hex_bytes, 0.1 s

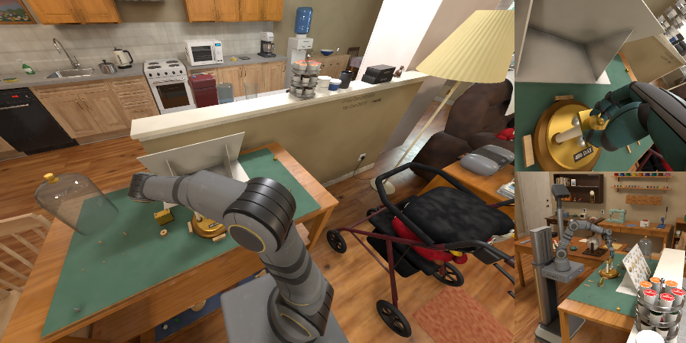R -229 495 373, -1 100 -1, 47 1 89, 15, tips 13 25 104, 20 54 105, 5 52 104. Base. Camera 659, 0 68 73, 100 0 0

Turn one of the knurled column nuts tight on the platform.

7FE80B80B7F980A8E1FC28087C781B80C82980F80081680C800800800
